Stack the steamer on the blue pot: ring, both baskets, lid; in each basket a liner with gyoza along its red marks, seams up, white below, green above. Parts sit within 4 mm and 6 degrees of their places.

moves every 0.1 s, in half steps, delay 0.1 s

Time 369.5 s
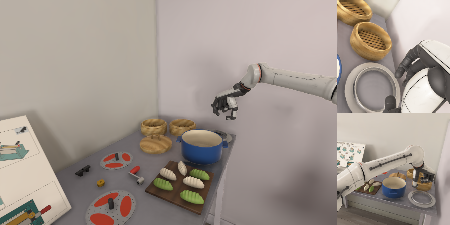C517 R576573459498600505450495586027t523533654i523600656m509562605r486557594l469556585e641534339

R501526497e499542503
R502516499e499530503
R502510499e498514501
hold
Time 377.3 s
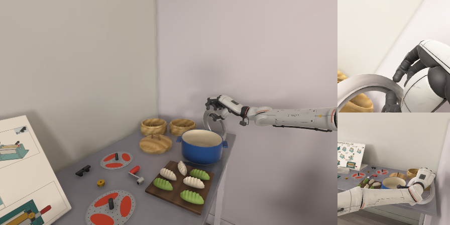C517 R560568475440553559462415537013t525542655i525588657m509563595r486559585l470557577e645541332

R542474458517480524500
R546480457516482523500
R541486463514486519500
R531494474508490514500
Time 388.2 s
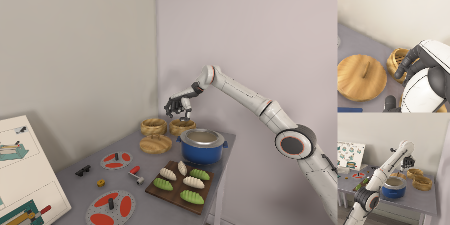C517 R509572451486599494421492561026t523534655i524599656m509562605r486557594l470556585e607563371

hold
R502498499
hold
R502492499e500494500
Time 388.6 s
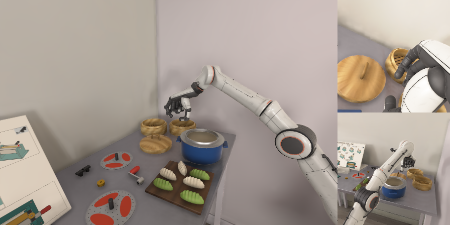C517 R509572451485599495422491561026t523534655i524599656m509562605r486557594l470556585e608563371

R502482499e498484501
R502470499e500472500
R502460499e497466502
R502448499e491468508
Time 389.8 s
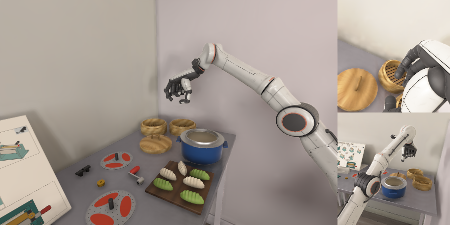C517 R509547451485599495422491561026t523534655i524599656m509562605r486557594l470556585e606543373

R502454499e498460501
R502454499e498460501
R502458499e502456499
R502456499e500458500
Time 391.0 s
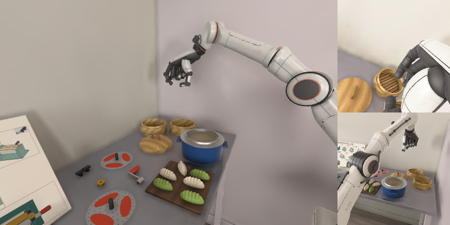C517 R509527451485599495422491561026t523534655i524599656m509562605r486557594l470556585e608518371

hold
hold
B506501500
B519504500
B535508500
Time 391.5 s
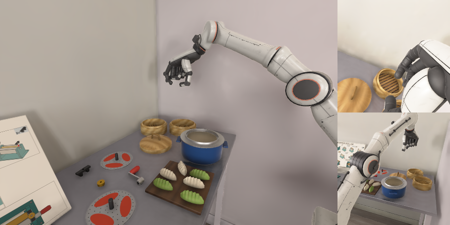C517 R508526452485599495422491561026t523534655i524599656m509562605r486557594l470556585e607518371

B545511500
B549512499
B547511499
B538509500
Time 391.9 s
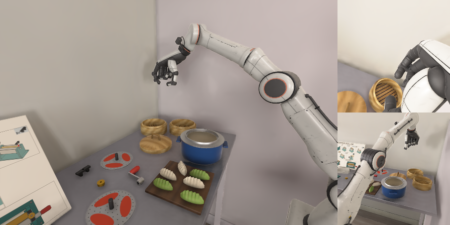C517 R490527463485599495422491562026t523534655i524599656m509562605r486557594l470556585e591518380

B524506500
hold
hold
hold
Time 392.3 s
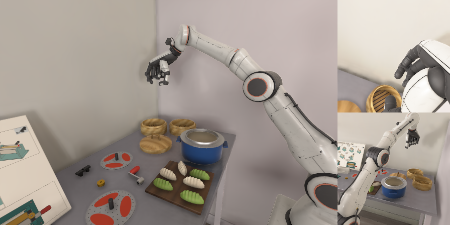C517 R483527467485599495422492561026t523534655i524599656m509562605r486557594l470556585e581518386

hold
hold
hold
hold
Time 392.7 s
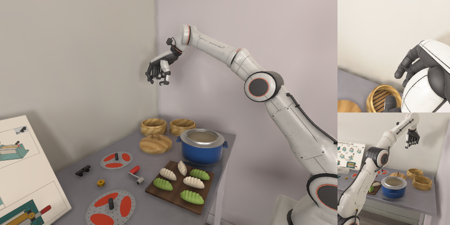C517 R483527467485599495422491562026t523534655i524599656m509562605r486557594l470556585e582518386

R500510504498504501500
R498526515498510501500
R493550530497516502500
R488566541495524503500
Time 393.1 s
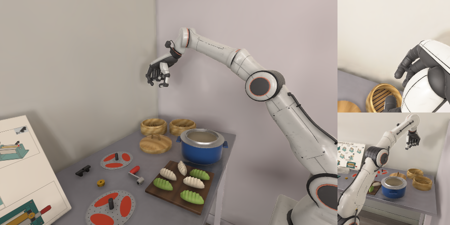C517 R482531469484599495425492565026t523534655i524599656m509562605r486557594l470556585e582517385

R485584552492530503500
R483592555492532503500
R483594555492532503500
R483592553495532503500
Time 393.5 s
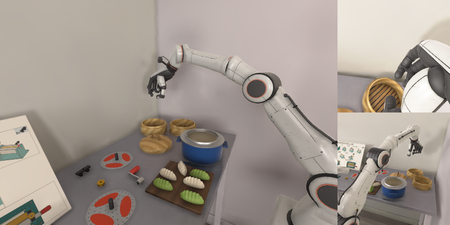C517 R479550480481598492441496580026t523534655i524599656m509562605r486557594l470556585e580519387

R484594554494532501500
R485594552492532503500
R486594546492532503500
R489584535494528501500
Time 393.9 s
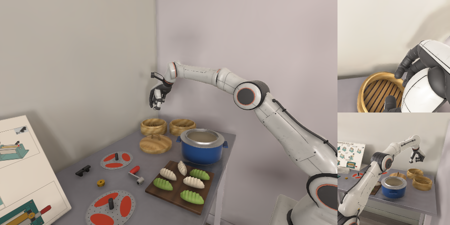C517 R475571491478597490462501592026t523534655i524599656m509562605r486557594l470556585e575527392

R494560520497520502500
R497538511498512501500
R499514503500506500500
R502502499
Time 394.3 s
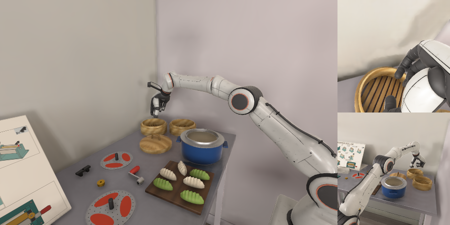C517 R474583496476596489474504596026t523534655i524599656m509562605r486557594l470556585e572532395

hold
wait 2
Rt500493507i499512504m500502507r499500502
Rt500471517i500531505m498519533r498504520l501498509
Rt499443513i503557501m496566553r496536555l499508540
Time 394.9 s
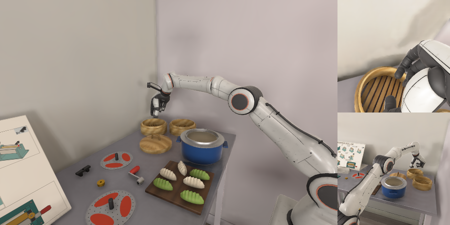C517 R474583496476596490474504597028t523532656i523602657m509562606r486557594l470556585e572532395

Rt495427491i506571487m497609537r492594559l492558563
R502498499t497444481i506552486m499596512r498614531l486615530
Rt498469479i504528488r501586498l486612491
Rt502490490m501522492r503538488l493563473
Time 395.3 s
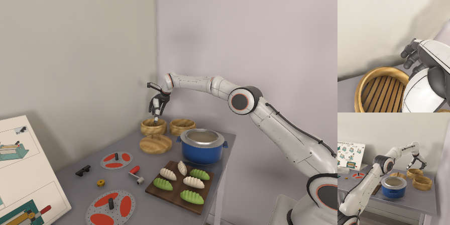C517 R473583496476596490474504597136t520457660i528677651m505662658r479640660l463611650e572532395

Rt502497495m500511495r501518490l500516485
Rl500507491
R502506499t500500499
R500518500
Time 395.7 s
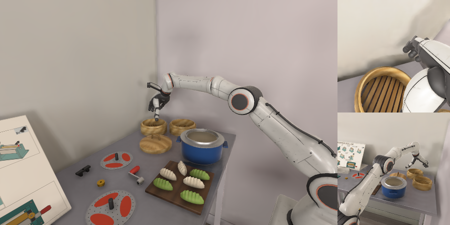C517 R474583496476596490474504597136t522448649i530685647m506685649r482684644l456675621e572532395

R499538503
R499558503
R501560502
R500542500
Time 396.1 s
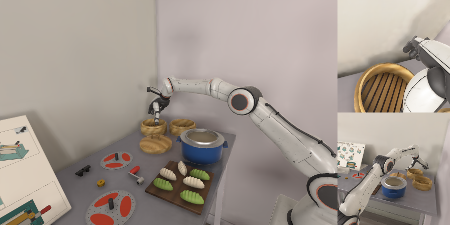C517 R473591496476597490474504596136t521448649i530685647m506685649r482686643l455680615e572532395

R502520499503502501500
hold
hold
hold
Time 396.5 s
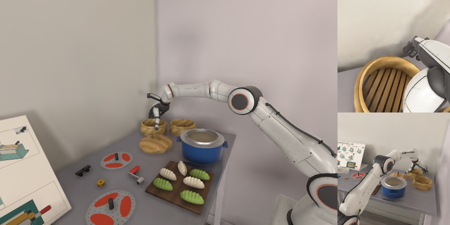C517 R473598496476597491475503597136t521448649i530685647m506685649r482686643l455680615e572532395

R502498499
Rt500503502i500496504m500496504r500496504l501497504
Rt500505504i500494506m500494506r500495506l502496505
Rt500506504i500494506r500495506
Rt500506503i500495505m500495505r500495505l501498503
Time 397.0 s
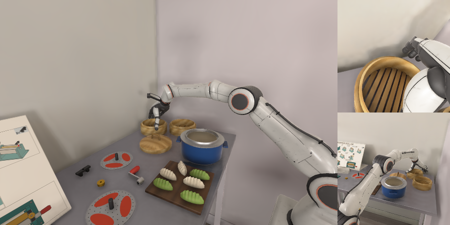C517 R473597496476597491475503597136t521450651i530682651m506682652r482683647l456677618e572532395

Rt500505504i500495505m500495505r500494506
Rt500504506i500495505m500495505r500494505l501498503
Rt501504507i500495505m500495505r500495505l502496505
Rt500504506i500495505m500495505r500494505l502495506
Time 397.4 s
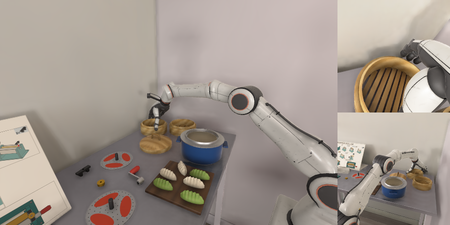C517 R473597496476597491475503597136t521457657i529675657m506676658r482676654l457675621e572532395

Rt500504503i500495505m500495505l502495506
Ri501494505m500495505r500495505l502495505
Ri501494505m500494504r500495504l501495505
Rt500501500i500494504m500494504r500495504l501496504
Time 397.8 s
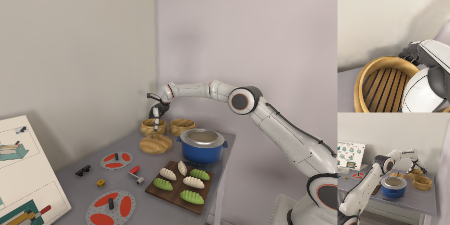C517 R473597496476597491475503597136t521462662i530669663m506670665r483670659l459668629e572532395

Rt500502500i500494504m500494504r500494504l500496504
Rt500502501i500494504m500495504r500495504l500495505
Rt500501501i500495504m500495504r500495504l500494505
Rt500497498i500499500m500500499r500495503l500492506
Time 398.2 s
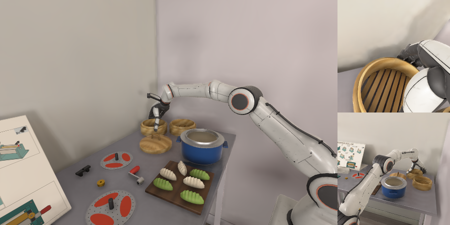C517 R473597496476597491475503597136t521463663i530663668m506663669r483663664l460663634e572532395

Rt500499500i499498500m500500499
Rt500504502i499497500m500499499
Ri500496502
Rt499506503i500493504m500494503r500498502l500498502
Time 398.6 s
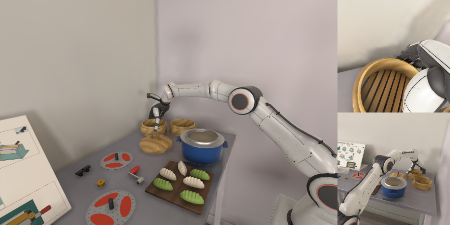C517 R473597496476597491475503597136t522465664i530661669m506662670r483659667l460655640e572532395

Rt499508503i500491504m500493503r500499501l500496503
Rt498508503i500490505m500492504r500497501l500495503
Rt497506501r500495501
R502498499t496504501
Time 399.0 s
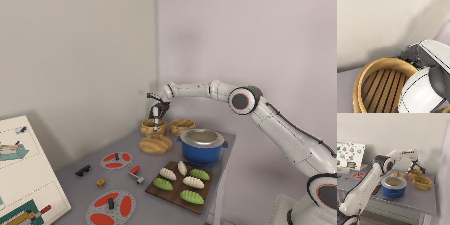C517 R473597496476597491475503597136t523469667i530663669m506663671r482660668l460650643e572532395

R502486499t495503500r500496501
R502470499
R502440499
R504416495
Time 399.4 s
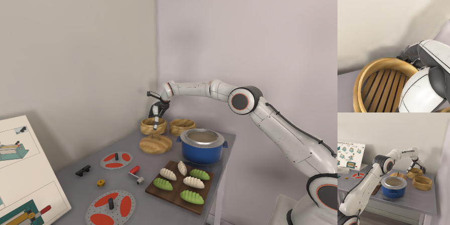C517 R473593496476597491475503597136t522469666i530663670m506663671r482659667l460650643e572532395

R508400490500502500500
R516396483500506500500
R529400470500514500500t497502500i499489504m501491502r502496501
R539414457499522498500
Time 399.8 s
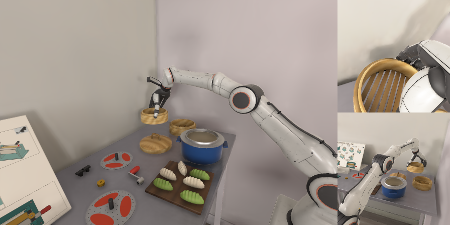C517 R475572494475596492479502598136t522470666i531662670m505663672r482659667l460650643e572530394

R551430442499526498500
R561450434499526498500
R567468426499526498500
R572484423499526498500
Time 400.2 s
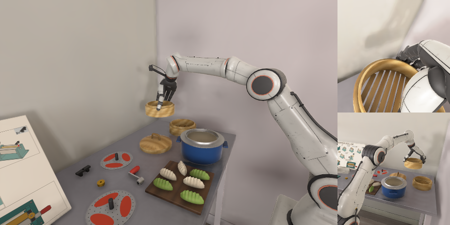C517 R486559482473596497498503600136t521469666i531661671m506662672r482659667l460650643e581515381

R574496419499526498500
R573500420496524498500
R574504419496526498500i498491503r501495502
R575504420498526497500
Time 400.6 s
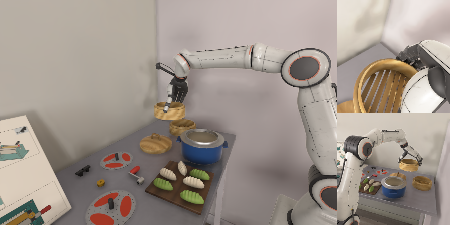C517 R501558465472596502518503598136t521469666i531661671m506662672r482659667l460650643e595503364

R576504418498526497500
R574504419495526496500
R573504417495526496500
R574506419498526497500
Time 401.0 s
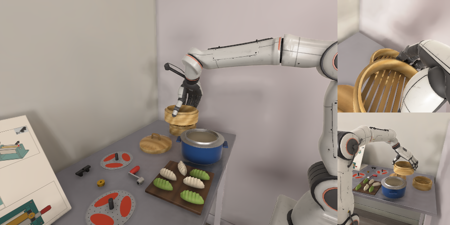C517 R516559448473596507537503593136t521469666i531661670m506662672r482658668l460650643e608497351

R574510419498520497500
R570514424496512498500
R566522428496506498500
R556530442
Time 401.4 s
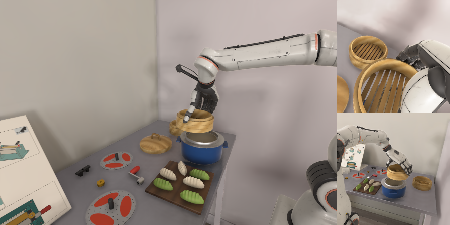C517 R532561431474596511550503587136t521469666i531661670m506662672r482658668l460650643e623496341

R538532462
R517526482
R506516494
hold
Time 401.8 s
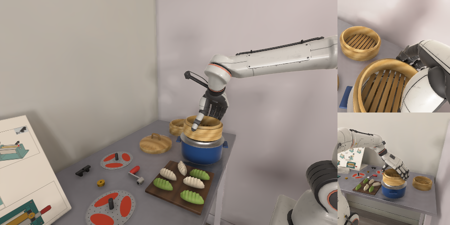C517 R538567423475596511550503587136t521469666i531661670m506662672r482658668l460650643e632497336

hold
hold
R501502502499500498500
R499506503501500497500
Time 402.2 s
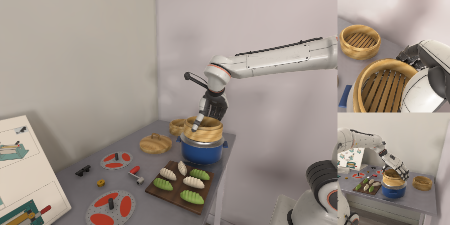C517 R538567423476596510550504587136t521469666i531661670m506662672r482658668l460650643e632497336

R498508501501500497500t499503500i497491503r502495502
R500510500501500497500
R500508500
R500508500
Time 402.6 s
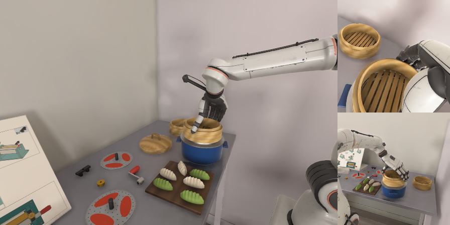C517 R538569424478597510550502587136t523468665i530660670m506661672r482658668l460650643e631497337

R501508502t497503501r502494502
R503508501
R503508501
R500506500
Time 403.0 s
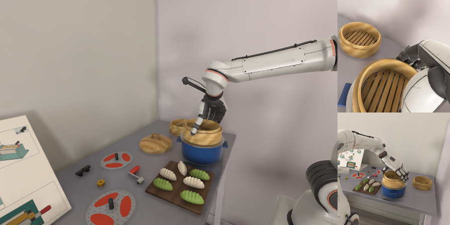C517 R538571424478597510550502587136t522468665i530660670m506661672r482657669l460650643e630497337

R500504500
hold
R503502501
Rt496503501i498492503m501493501
hold
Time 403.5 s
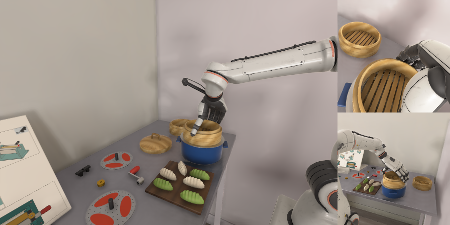C517 R538572424478597511550501587136t522468665i530660670m506661672r482657669l460650643e630497337

R500498500500500500500
hold
hold
R503500501
hold
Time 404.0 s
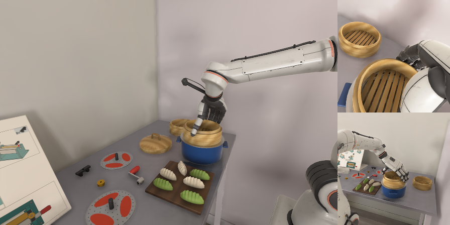C517 R538572424478597511550502587136t522468666i530660670m506661672r482657669l460650643e630497338

Rt498502501i499496502m500496501r501497501
Rt499500500i500499500m500499500r500499500
Rt498499499i500501499m500501499r500501499l500501499
Rt502498499i500501499m500501499r500502499l500502499
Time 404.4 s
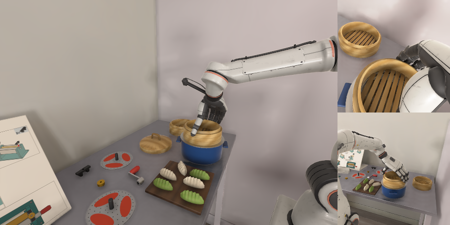C517 R538572424478597511550502587136t522468666i530661670m506662672r482658668l460650643e630497337

Rt501498498i500502498m500502498r500502498l500503498
Rt499498498i500503498m500503498r500503498l500503498
Rt498493496i500509492m500509492r501508493l500511492
Rt499495497m500507493r501508493l500514489
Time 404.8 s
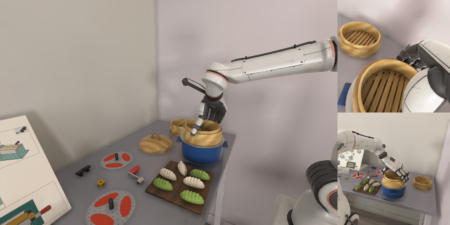C517 R538572424478597511550502587136t523465664i530663668m506664670r482660666l460653641e630497337

Rt500498499i499505495r500509493l500512490
Rt500502501
hold
hold
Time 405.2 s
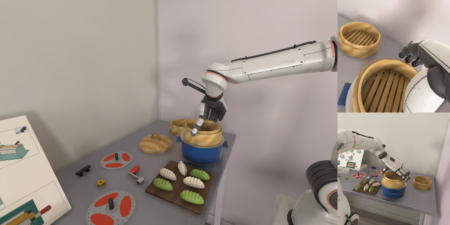C517 R538572424478597511550501587136t521461662i530670661m506671663r482670658l460667630e630497337

hold
R500488500
R502474499498500501500
R502450499
R502436499
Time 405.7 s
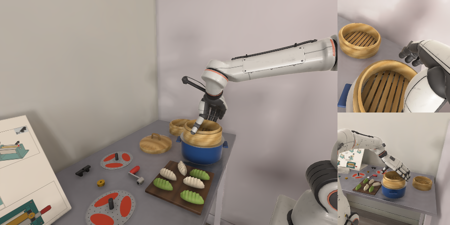C517 R538569424478597510550502587136t521462662i530670661m506671663r482671658l460668630e630497337

R500442500
R501462502
R501482502
hold
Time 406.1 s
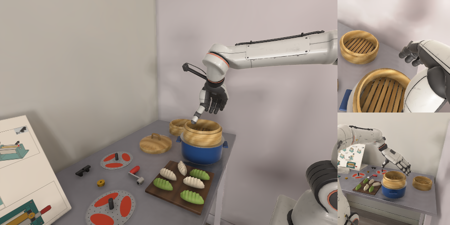C517 R538558424478597510550502587136t521462662i530670661m506671663r482671658l460668630e631497337

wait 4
R501500502
hold
hold
hold
Ri500499501m500498501
Rt500505504i497494506m500479503r500488504l500498502
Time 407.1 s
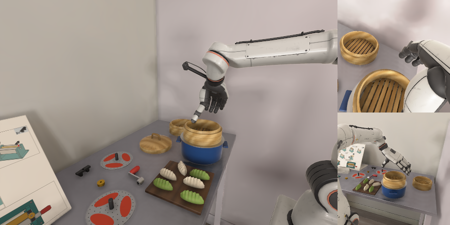C517 R538557424478597510550502587136t521462662i530670661m506671663r482671658l460668630e631497337

Rt503511508i494483512m500424492r500442505l500475516
Rt500518511i493481513m502404463r502397472l507418515
Rt500518509i495484509m503421446r503405441l510394476
Rt502512505m503464457r504447435l508419440
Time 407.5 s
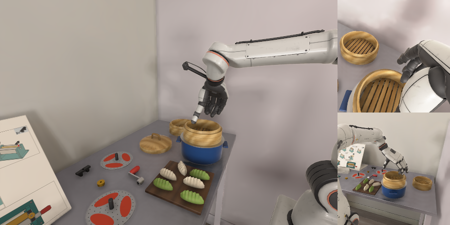C517 R538557424478597510550502587122t522475672i523654674m506583643r482586649l463612651e631497337

Rt500506502m501490480r502487462l505469443
Rm501497490l502497471
Rm500499493l502500497
Rr500500497l501500497
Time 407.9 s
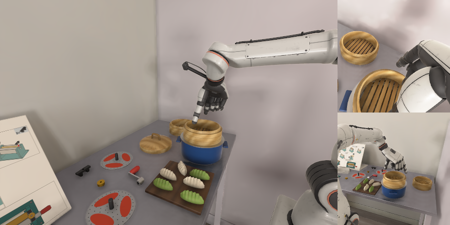C517 R538557424478597510550502587100t522485675i522649676m509563609r485557596l470555587e631497337

Rt500503501i500499500r500500498
R500496500t500511502i500494502
R500494500t500517502i500489502
R494490499t499514500i499485501l500500499
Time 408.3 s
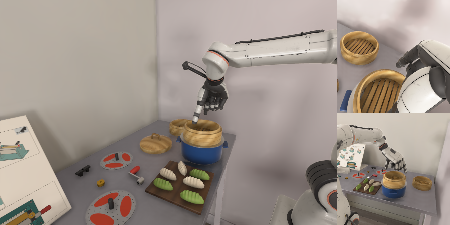C517 R538557424478597510550502587091t522491677i522645677m508562606r486557594l470556585e631497337

R486486497501500502500t499509499i499487500
R472488494t500509499i500490499
R463494493t500512500i500489500
R453500492503500501500t500514500i500487500
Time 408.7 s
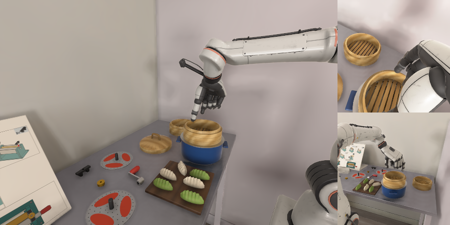C517 R533555423477597511550502587068t521506676i521628678m508562606r486557594l469556585e629497338

R449504489t500513500i500487500
R445508487501500502500t500510500i500488500
R443510488t500510500i500488500
R443512488502500503500t500509500i500488500
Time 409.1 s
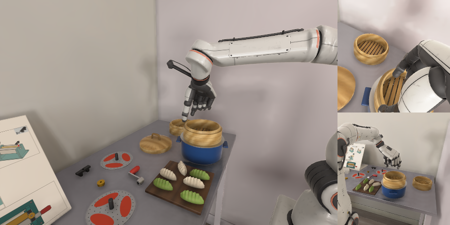C517 R522556421477597512550501587044t521521676i521612678m508562606r486557594l469556585e621496342

R443512488t500509500i500488500
R445514487t500509500i500488500
R446514489501498502500t500509500i500488500
R446514489502498503500t500510500i500488500
